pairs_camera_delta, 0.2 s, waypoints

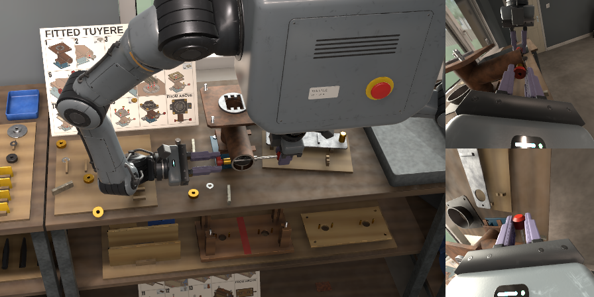R 154 17 1658, -8 48 87, 15 87 -47, 24. L -17 35 1639, 99 -8 14, 11 96 -26, 25. Base. Camera 2075, 4 -72 -69

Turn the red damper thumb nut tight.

R: position x=-2 y=+1 z=-1 rotation rx=-0.5 ry=-0.4 rz=+0.2 grip=-23 | L: position x=-1 y=+0 z=+0 rotation rx=+0.1 ry=+0.1 rz=+0.2 grip=-6 | base forward=+0 left=+0 turn_left=+0.0
